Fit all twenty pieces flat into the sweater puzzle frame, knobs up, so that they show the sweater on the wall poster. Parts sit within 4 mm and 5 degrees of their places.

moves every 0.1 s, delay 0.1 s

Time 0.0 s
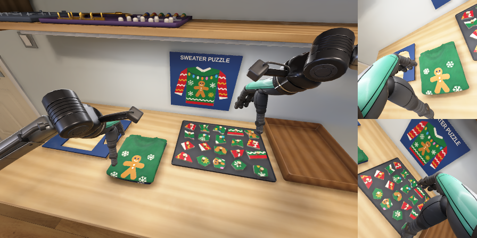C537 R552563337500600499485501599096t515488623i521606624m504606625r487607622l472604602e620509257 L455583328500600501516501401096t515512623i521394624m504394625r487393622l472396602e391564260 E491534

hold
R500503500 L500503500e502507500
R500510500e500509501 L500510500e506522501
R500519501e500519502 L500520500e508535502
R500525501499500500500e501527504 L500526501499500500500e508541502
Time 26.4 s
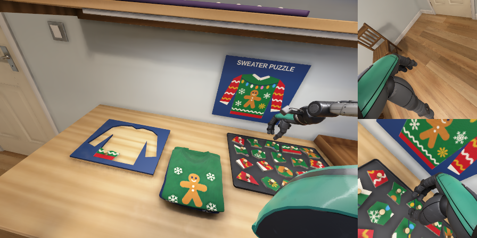C533 R618595377499600500502500600022t515529625i524565626m507565625r490540566l478539559e614512276 L358580205500600500585501448096t515512623i521394624m504394625r487393622l472396602e426588152 E466527

R557513508
R546518506500501499500
R531520504500501498500
R516520502
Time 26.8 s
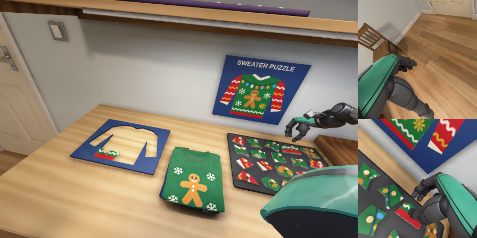C533 R643600380498600500502500600022t515529625i524565626m507565625r490540566l478539559e615527282 L358580205500600500585500448096t515512623i521394624m504394625r487393622l472396602e426588152 E466527

R506514501
R502506500
hold
hold
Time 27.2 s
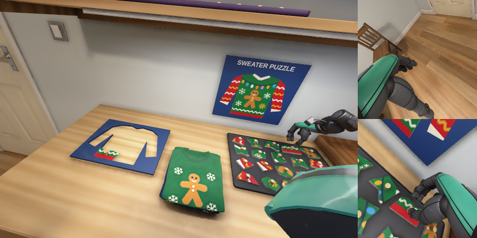C533 R647606380500600500503500600022t515529625i524565626m507565625r490540566l478539559e614531285 L358580205500600500585500448096t515512623i521394624m504394625r487393622l472396602e426588151 E466527

hold
R503504498
R507508496
R506510497
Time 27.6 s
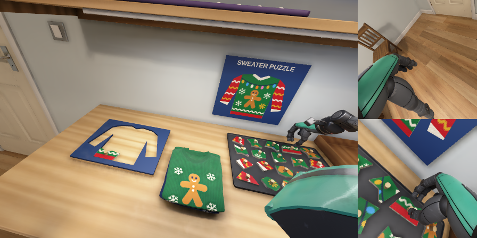C533 R648607380500600500503500600022t515529625i524565626m507565625r490540566l478539559e614531285 L358580205500600500585500448096t515512623i521394624m504394625r487393622l472396602e426588152 E466527

R504509498
R502510499
R501510500t500503500i500497500m500497500
R499508500t500504499i500498499m500498499
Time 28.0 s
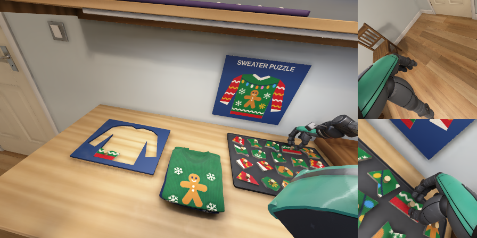C533 R650611379500600500503500600022t515529625i524565626m507565625r490540566l478539559e614533287 L358580205500600500585500448096t515512623i521394624m504394625r487393622l472396602e426588152 E466527

R500505500t500504499i500497499r500501498l501500498
R500503500t500504500i500495500m500496500r500501500l501500500
R500501500i500497501r500500501
Rt499503501i500497501m500496501
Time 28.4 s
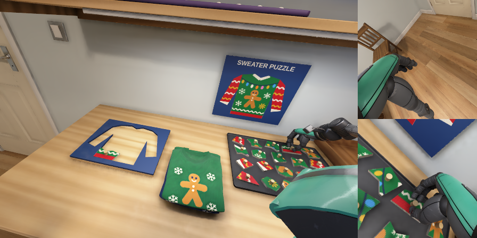C533 R649614379500600500503500600015t516533624i524562625m507563625r490540565l479539558e613534288 L358580205500600500585500448096t515512623i521394624m504394625r487393622l472396602e426588152 E466527

Rt499504500i500495500m500495500l500500501
Rt500505500i500494500m500495500
Ri500493500m500494500
Rt500503499i500498499m500499499
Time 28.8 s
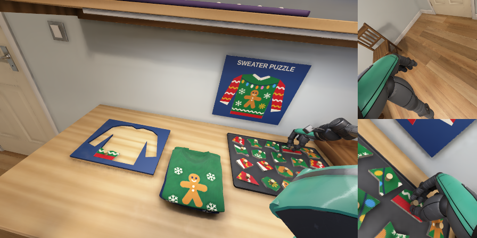C533 R649614379500600500503500600007t515535625i524557626m507558626r490540566l479539560e613534288 L358580205500600500585500448096t515512623i521394624m504394625r487393622l472396602e426588152 E466527

R500497499t500506498i499498499m499498499r500500498l500500499
R500487499t500505498m499499498r500500497l500500498
R498475499l500500497
R485466497m500498499r500500497
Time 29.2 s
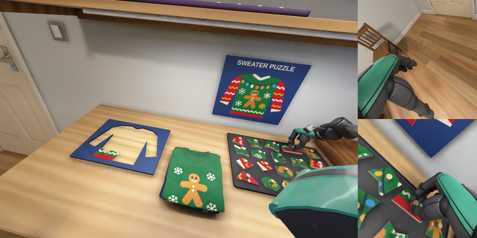C533 R649612379500600500503500600005t515537625i524556626m506557626r490540565l479539559e614533287 L358580205500600500585500448096t515512623i521394624m504394625r487393622l472396602e426588151 E466527

R470463495
R453468493
R439478491500501501500e496458483
R432487490
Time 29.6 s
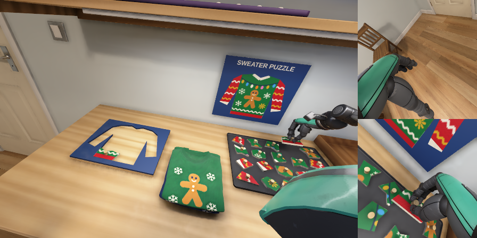C533 R638598377501600500503500600005t515537624i524556626m506557625r490540562l479539557e616522278 L358580205499600500585501448096t515512623i521394624m504394625r487393622l472396602e426588152 E466527

R431494490
R432497490500501501500r500501499l500501499
R432499489
R433501489e470465518
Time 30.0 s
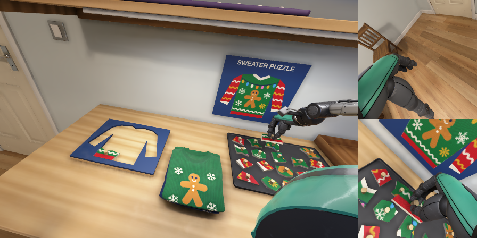C533 R609594373501600500504500600005t515537624i524556626m506557625r490540562l479539556e609502277 L358579205499600500585501448096t515512623i521394624m504394625r487393622l472396602e426587151 E466527

R435502489499500501500e488487508
R437501490
R435500490500501501500
R433499490
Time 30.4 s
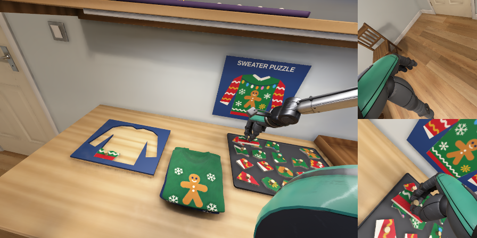C533 R581595369500600500504500600005t515537624i524556626m506557625r490541561l478540556e602494282 L358580205500600500585500448096t515512623i521394624m504394625r487393622l472396602e427588152 E466527

R431499491
R431500491e501527527
R432500490
R445500491500501501500
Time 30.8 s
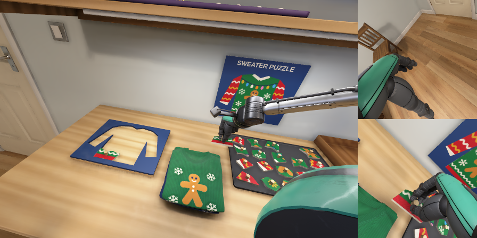C533 R551595365500600500505500600005t515537624i524556626m506557625r490541561l478540556e604504290 L358580205500600500585500448096t515512623i521394624m504394625r487393622l472396602e426588152 E466527

R463499494
R474499496
R475500496
R476500497500500500500
